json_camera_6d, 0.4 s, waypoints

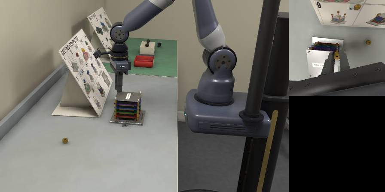R -103 -32 1366, -4 93 38, -30 -37 88, 15. Base. Camera 605, 4 -92 -38
{"arm": {"position": [-0.103, -0.032, 1.366], "rotation": [-0.954, 0.073, -0.291, -0.297, -0.372, 0.879], "gripper": 0.015}, "base": [0.000, 0.000, 0.000]}

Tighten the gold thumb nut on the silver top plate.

{"arm": {"position": [-0.102, -0.032, 1.367], "rotation": [-0.852, 0.164, -0.497, -0.522, -0.343, 0.781], "gripper": 0.030}, "base": [0.000, 0.000, 0.000]}
